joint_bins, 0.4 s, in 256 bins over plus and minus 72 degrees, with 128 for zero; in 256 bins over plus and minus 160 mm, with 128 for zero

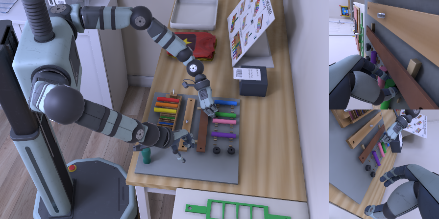R joints 156 47 -10 125 -7 7 -112, 482 -310 937, 46 -27 -85, 50 87 0, 51, tips 13 8 105, 20 71 105, 5 71 105, -8 34 56. L joints 95 -2 16 55 -28 -15 -101, 632 -21 802, 55 -12 -83, 22 98 0, 6, tips 13 -25 104, 13 -50 105, 5 -37 56, -8 -34 50. Torso joints 712. Base. Camera 379 -1062 1908, 4 70 -71, 100 -9 -4

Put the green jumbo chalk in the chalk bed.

129 128 128 128 128 128 128 163 128 128 128 128 128 128 128 128 128 128 128 128 149 130 126 159 128 139 126 0 128 128 128 128 128 128 128 128 127 128 127 126 128 128 128 128
